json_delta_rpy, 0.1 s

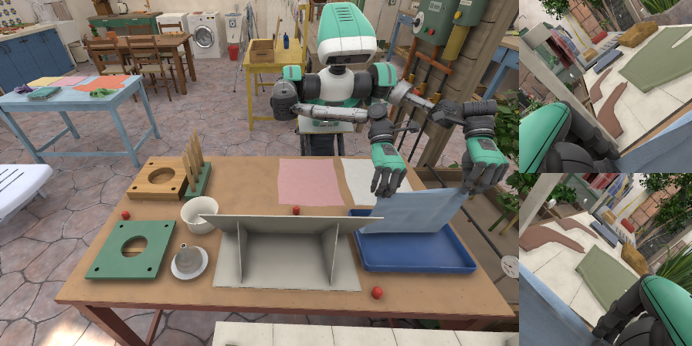R 730 17 213, 32 -6 -95, 95 6 31, 0, tips 14 35 124, 20 48 124, 4 51 124, -13 46 122, -28 49 109. L 733 218 230, 30 -11 -95, -94 13 -31, 0, tips 12 -45 124, 22 -52 126, 3 -52 127, -13 -47 122, -27 -49 109. Base. Camera 1224 -306 696, -77 -4 -63, -2 100 -3

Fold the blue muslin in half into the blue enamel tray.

{"right": {"position": {"x": 4.5, "y": -0.1, "z": -5.4}, "rotation": {"roll": 0.2, "pitch": -0.5, "yaw": 0.0}}, "left": {"position": {"x": 5.2, "y": -0.2, "z": -5.3}, "rotation": {"roll": 0.0, "pitch": -0.7, "yaw": -0.1}, "grip": 0.01}}
